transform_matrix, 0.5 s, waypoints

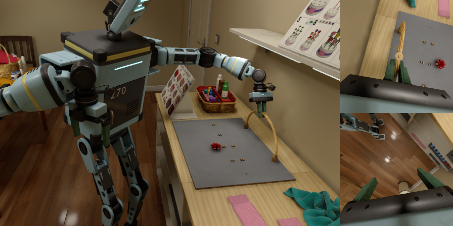R 297 -364 1140, 0 0 -100, 99 17 0, 110. L 605 476 989, 35 -36 -86, -71 -70 0, 11. Base. Camera 896 -789 1576, -51 74 -44, 81 58 3
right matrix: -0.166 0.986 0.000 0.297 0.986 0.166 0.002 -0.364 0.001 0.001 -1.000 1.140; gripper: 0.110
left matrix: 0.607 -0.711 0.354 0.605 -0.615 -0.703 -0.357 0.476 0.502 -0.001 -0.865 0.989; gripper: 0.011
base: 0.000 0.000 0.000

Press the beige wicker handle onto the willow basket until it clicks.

left matrix: 0.608 -0.711 0.354 0.605 -0.615 -0.703 -0.356 0.476 0.502 -0.002 -0.865 1.022; gripper: 0.000
